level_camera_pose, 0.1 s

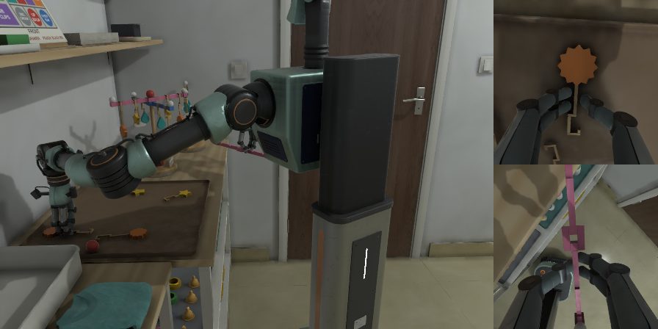R -6 491 1624, 0 100 1, 71 -1 70, 2, tips 0 -10 145, 12 9 146, -12 9 146. L -548 549 1028, 0 100 0, -2 0 100, 12, tips 0 15 146, 12 -14 147, -12 -14 147. Base. Camera 1390, -1 33 94, 100 2 0
R499623656500600501571499570002t500500500i500500500m500500500 L363637507500600500498500600012t500500500i500500500m500500500 B500500500

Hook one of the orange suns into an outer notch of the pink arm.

R499623656500600501571499570000t500524487i500480489m500481490 L363637507500600500498500600018t500503500i500498500m500497500
